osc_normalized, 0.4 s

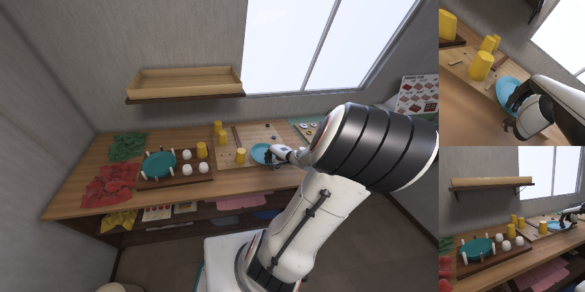R 510 -229 907, 13 0 -99, 99 0 13, 27, tips 21 42 176, 34 91 178, 9 90 178, -14 57 94, -30 55 85. Base. Head -8 45. Camera 21 144 1590, 70 -10 -70, -14 -99 0

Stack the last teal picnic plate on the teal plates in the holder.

[0.002, -0.075, -0.006, 0.029, -0.364, 0.176, 0.60, 0.000, 0.000, 0.000, 0.000, 0.000, 0.000, 0.000, 0.000, 0.000, 0.000, 0.000, 0.000, 0.000, 0.000, 0.000, 0.000, 0.000, 0.000, 0.000, 0.000]
